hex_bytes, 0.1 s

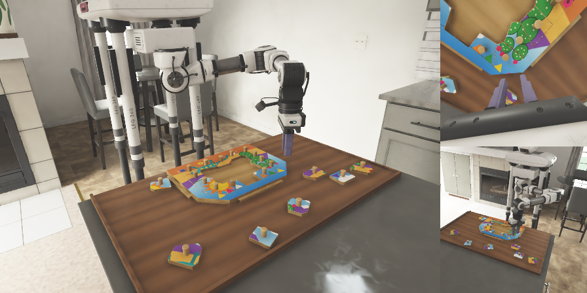R 191 364 787, -1 100 0, 3 0 100, 29. Base. Camera 1358, -1 40 91, 100 4 0

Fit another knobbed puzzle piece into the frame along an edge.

6B877C805800800800BD7800800800
